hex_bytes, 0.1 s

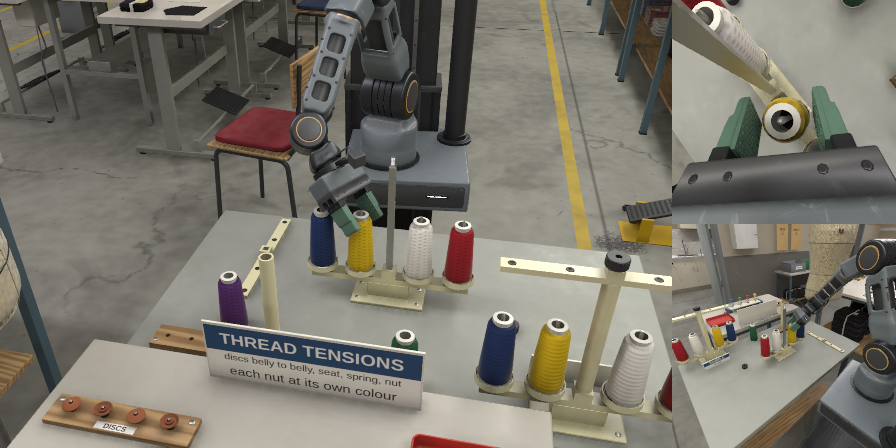R 38 616 990, 51 71 -48, -69 0 -73, 52. Camera 1566, -1 53 85, 100 2 0

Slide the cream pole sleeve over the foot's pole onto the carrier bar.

8017FE797800800800721
